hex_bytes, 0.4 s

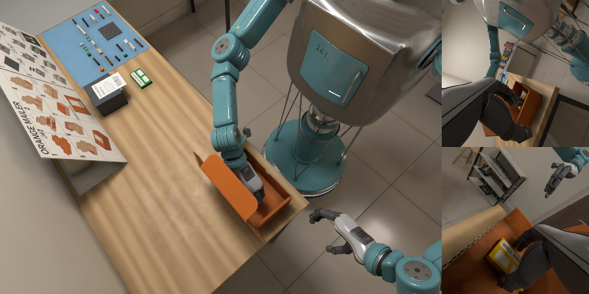R 40 859 271, -8 99 -7, 63 0 -77, 66, tips 15 6 124, 21 87 125, 4 87 126. L 219 739 116, -42 91 6, 35 22 -91, 60, tips 15 -9 124, 21 -84 126, 4 -85 125. Base. Camera 892, -5 89 45, 100 6 0

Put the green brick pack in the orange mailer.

7CA7B25EA8008008004F38008008008008008008008008008008008008008008005F9800800800800800800800800800800800800
